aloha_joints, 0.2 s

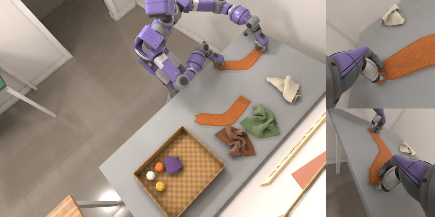R joints 87 21 -85 117 22 -85 72, 437 62 14, 3 0 -100, 94 35 3, 22, tips 15 30 123, 21 67 124, 4 68 124, -12 66 122. L joints 86 46 -58 70 61 -52 9, 660 299 15, 0 0 -100, -98 19 0, 18, tips 16 -33 122, 21 -64 124, 4 -67 124, -12 -65 122. Torso joints 386. Base. Camera 773 -841 1311, -36 27 -89, 85 50 -19
[1.499, 0.796, -1.004, 1.226, 1.056, -0.903, 0.163, 0.18, 0.016, -0.033, 0.122, 0.021, -0.064, 0.124, 0.004, -0.067, 0.124, -0.012, -0.065, 0.122, 1.511, 0.368, -1.483, 2.048, 0.389, -1.487, 1.250, 0.23, 0.015, 0.030, 0.123, 0.021, 0.067, 0.124, 0.004, 0.068, 0.124, -0.012, 0.066, 0.122, 0.386, 0.000, 0.000, 0.000]

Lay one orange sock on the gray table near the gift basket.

[1.498, 0.794, -1.004, 1.222, 1.056, -0.903, 0.162, 0.04, 0.016, -0.042, 0.120, 0.021, -0.058, 0.123, 0.004, -0.064, 0.124, -0.012, -0.063, 0.122, 1.511, 0.367, -1.481, 2.037, 0.389, -1.479, 1.246, 0.09, 0.016, 0.041, 0.120, 0.021, 0.062, 0.123, 0.004, 0.064, 0.124, -0.012, 0.065, 0.122, 0.386, 0.000, 0.000, 0.000]
